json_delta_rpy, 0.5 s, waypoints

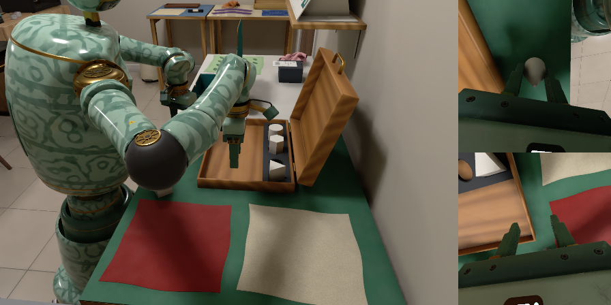R 377 -366 911, -1 -1 -100, -50 -87 1, 54. L 324 -56 851, 0 -1 -100, -59 81 -1, 37. Base. Camera 110 -955 1360, 32 76 -56, 92 -40 -1

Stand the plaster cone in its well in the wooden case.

{"right": {"position": {"x": 0.0, "y": 0.5, "z": 0.0}}, "left": {"position": {"x": 38.5, "y": 46.3, "z": 33.7}, "rotation": {"roll": 0.6, "pitch": 0.2, "yaw": 47.6}, "grip": 0.29}, "base": {"forward": 0.0, "left": -0.1, "turn_left": 0.0}}
